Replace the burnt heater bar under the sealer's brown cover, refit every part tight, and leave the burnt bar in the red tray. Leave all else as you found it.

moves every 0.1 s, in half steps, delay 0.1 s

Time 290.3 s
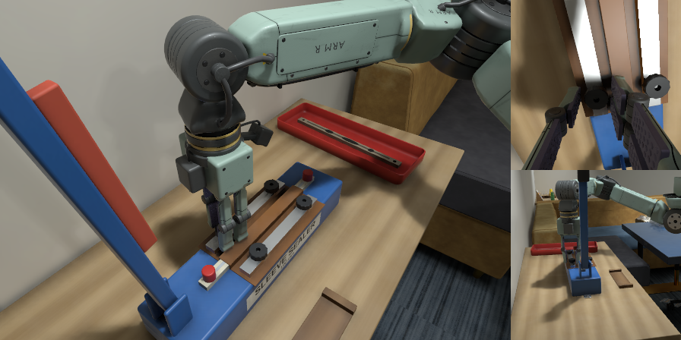C539 R487593333500600500564500423034e572536365

hold
hold
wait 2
R500500500500454500500
R500500500500408500500
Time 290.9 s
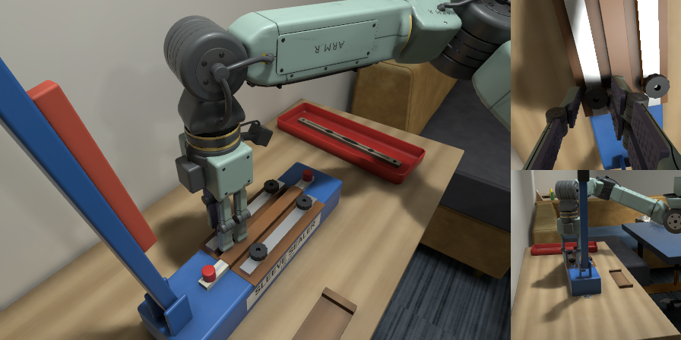C539 R487593333500600500564500424033e572536365

R500500500500388500500
R500500500502388501500
R500500500502388501500
R500500500500386500500e492532507
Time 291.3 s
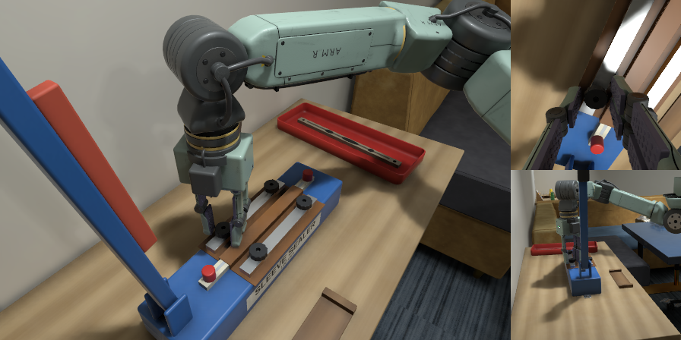C539 R487593333500600500599500487033e570542367

R500500500500388500500
R500500500500388500500
R500500500500386500500
R500500500500386500500e497508501
